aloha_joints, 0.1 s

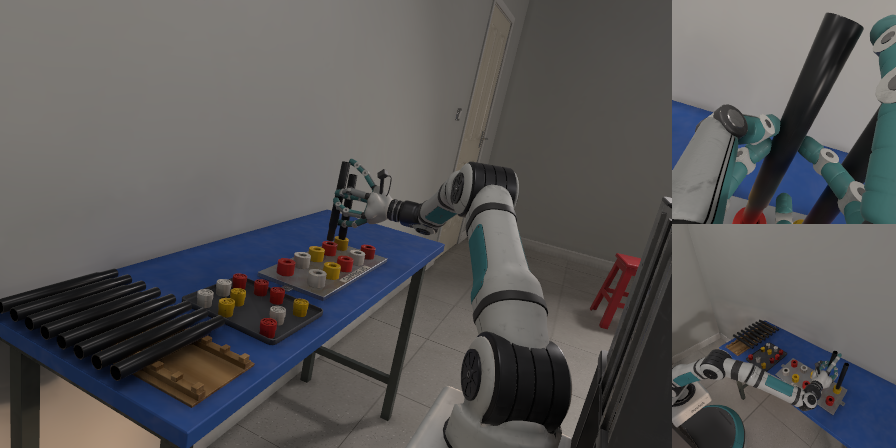R joints 61 49 68 102 68 7, 639 -566 186, 100 8 -1, 6 -80 -59, 66, tips 0 -18 146, 97 -32 140, 11 17 148, -50 68 147, -17 -6 147. Torso joints 424. Base. Camera 46 652 475, 42 -87 -26, -87 -47 17
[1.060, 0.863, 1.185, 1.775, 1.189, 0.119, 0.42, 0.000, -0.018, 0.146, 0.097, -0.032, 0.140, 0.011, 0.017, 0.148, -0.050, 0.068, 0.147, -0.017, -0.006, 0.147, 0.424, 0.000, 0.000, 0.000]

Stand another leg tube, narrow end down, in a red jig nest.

[1.059, 0.858, 1.193, 1.776, 1.189, 0.116, 0.32, 0.000, -0.013, 0.144, 0.097, -0.032, 0.140, 0.002, 0.003, 0.140, -0.050, 0.068, 0.147, -0.012, -0.003, 0.144, 0.424, 0.000, 0.000, 0.000]
